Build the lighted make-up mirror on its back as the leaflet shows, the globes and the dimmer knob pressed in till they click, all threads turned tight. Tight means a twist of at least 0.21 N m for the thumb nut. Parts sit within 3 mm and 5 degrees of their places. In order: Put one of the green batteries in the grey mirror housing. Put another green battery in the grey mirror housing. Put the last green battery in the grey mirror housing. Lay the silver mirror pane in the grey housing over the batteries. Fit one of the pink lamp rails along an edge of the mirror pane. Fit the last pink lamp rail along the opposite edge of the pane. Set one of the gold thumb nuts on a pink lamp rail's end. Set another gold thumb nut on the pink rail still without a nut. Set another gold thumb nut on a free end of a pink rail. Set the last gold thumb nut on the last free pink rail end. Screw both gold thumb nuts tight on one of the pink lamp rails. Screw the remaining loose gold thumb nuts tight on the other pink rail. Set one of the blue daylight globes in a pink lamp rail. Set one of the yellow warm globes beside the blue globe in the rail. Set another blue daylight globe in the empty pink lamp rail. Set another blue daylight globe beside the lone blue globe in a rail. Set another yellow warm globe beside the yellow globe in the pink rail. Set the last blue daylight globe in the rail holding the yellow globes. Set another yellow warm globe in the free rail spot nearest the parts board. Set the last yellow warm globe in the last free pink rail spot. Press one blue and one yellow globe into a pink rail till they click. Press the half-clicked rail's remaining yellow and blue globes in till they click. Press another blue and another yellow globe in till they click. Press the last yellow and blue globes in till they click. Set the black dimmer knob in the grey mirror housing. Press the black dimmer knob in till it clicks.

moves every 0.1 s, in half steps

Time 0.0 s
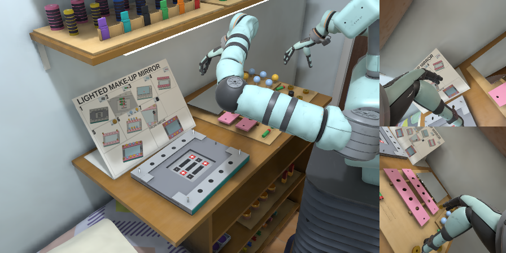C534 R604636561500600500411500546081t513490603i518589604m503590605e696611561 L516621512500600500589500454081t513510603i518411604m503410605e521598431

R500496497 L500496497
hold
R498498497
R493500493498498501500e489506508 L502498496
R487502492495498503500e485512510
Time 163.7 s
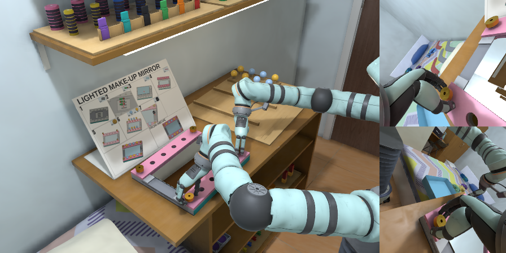C534 R535675474500600499474499403032t513517605i518561605m503562605e610645501 L489675419500600500578500563032t513483605i518438605m503439605e524622361

R504496499500456500500 L507496503500452498500
R504496501502472500500 L502490498500466502500e528428561
R506496501502490500500e487492478 L499492496498486502500
hold
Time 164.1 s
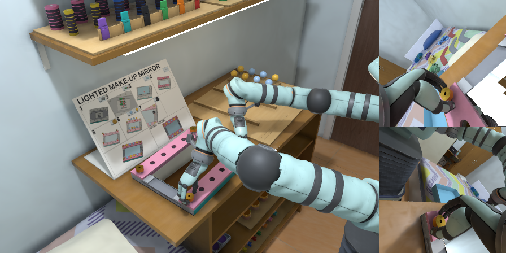C534 R535675474500600499497499400032t513517605i518561605m503562605e605641493 L489674420500600500560500580032t513483605i518438605m503439605e529607371

R504500499
hold
L504496499
hold
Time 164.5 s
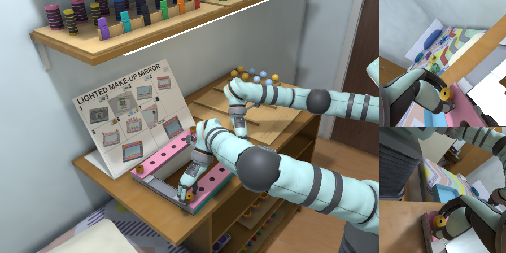C534 R535675474500600500496500400032t513517605i518561605m503562605e605642493 L489675419500600500560500580032t513483605i518438605m503439605e528607371

L506496499
hold
hold
Rt500503500i499499500m500498500 Lt500497500i500501500m500501501
Rt500506500i499495500m500495500 Lt500494500i500505500m500504501
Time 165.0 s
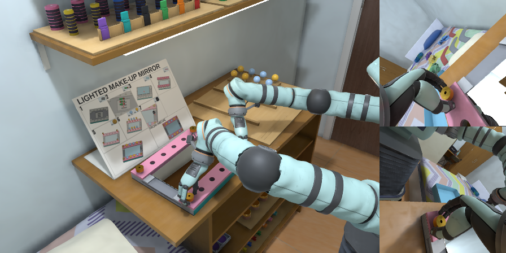C534 R535675474500600500496500400032t513517605i518561605m503562605e605642493 L489675419500600500560500580032t513483605i518438605m503439605e528607371

Rm500495500
Ri500496500m500496500 Lt500496500i500505500m500505500
Rt500504499i500499500m500499500 Lt500497499i500501499m500501499
Rt501511497i500496499m500498499 Lt501493498i500504499m500501499
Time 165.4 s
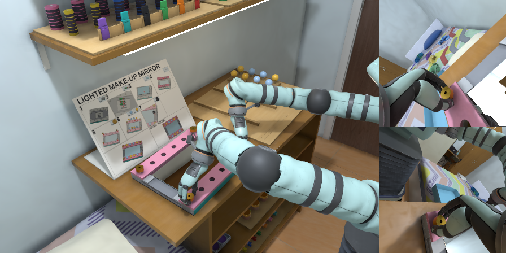C534 R535675474500600500496500400023t513522605i517557605m503558606e605642494 L489675419500600500560500580024t513478605i518441605m503443605e528607371

R504498501500502502500t501516495i500492498m500496498 L504496501500502500500t501489497i500507498m500502499
R504498499500530500500t501516495i500492497 L504496499500532500500t501492498i500506499m500501499
R503496497500568500500t501516495i500490497m501493497 L502496498500568500500t501494499m500502500
R503496497500586500500m501493498 L502496500502586500500t500493498i499507498m500502499
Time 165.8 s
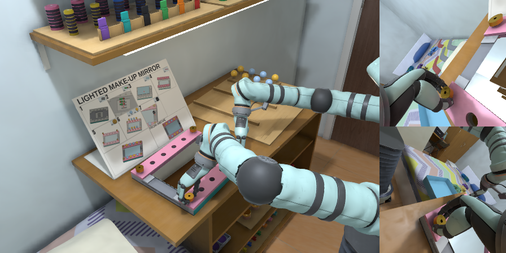C534 R535675474500600500463501407020t513524604i518556605m503558605e610646501 L489675419500600499584500555022t513477604i518441605m503444605e527609364

R503496497500588500500 L502496500502590500500t500491497i499508498m500503499
R502496500500588500500m500493498 L502496500500592500500t501489497i499509498
R502496500498588502500 L502496502500592500500t501491498i500508499e508520428
R502496500498588502500 L502496502502590500500
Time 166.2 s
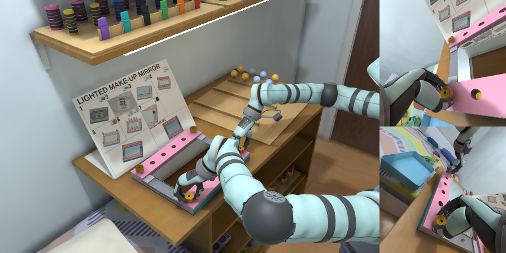C534 R535675473500600501413500451020t512524604i518555605m504558605e620646512 L489675419500600499599499488021t513476604i517441605m503444604e528614346

R502496500498588500500 L502496502502590500500i500508498
R502498502500590500500 L504496501500592500500
R502496502500590500500 L504496501500592500500
R502496502500590500500 L505496503502592500500t501490497
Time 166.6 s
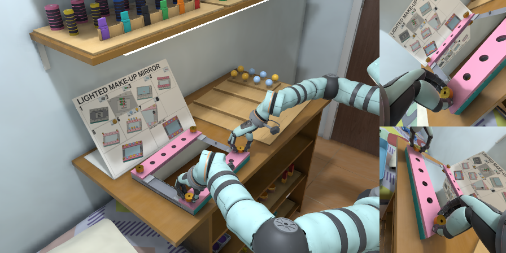C534 R534675473500600500402500517020t512524604i518556605m503558605e620638512 L489675419500600499568499427021t512476604i518442605m503444605e531617334

R503496503500590500500 L505494503502592500500t501488497i500509498m501503499
R503496503500590500500 L505494503500590500500t502487496i500510497m501504499
R503498503500590500500 L505496503500592502500t503486496i500511497
R503496503500588500500 L505496503500592502500e475530543
